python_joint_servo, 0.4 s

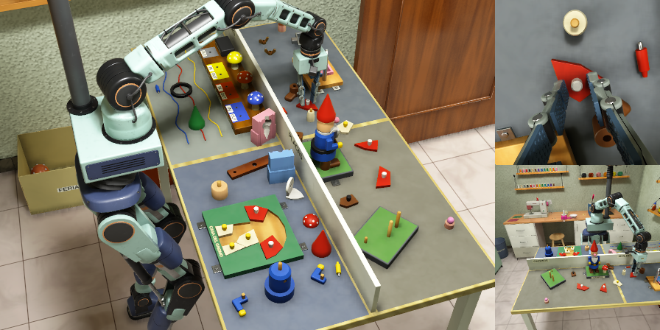R joints -10 63 12 64 -14 54 -67, 639 178 35, 0 -1 -100, -100 -1 0, 28. Torso joints 391. Base. Camera -72 -1471 1441, 21 69 -69, 95 -30 -2
arm.servo_j([-0.175, 1.108, 0.212, 1.122, -0.240, 0.940, -1.164])
arm.gripper.move(0.028)
torso.move(0.391)
base.move(0.000, 0.000, 0.000)

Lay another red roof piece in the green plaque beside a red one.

arm.gripper.move(0.001)
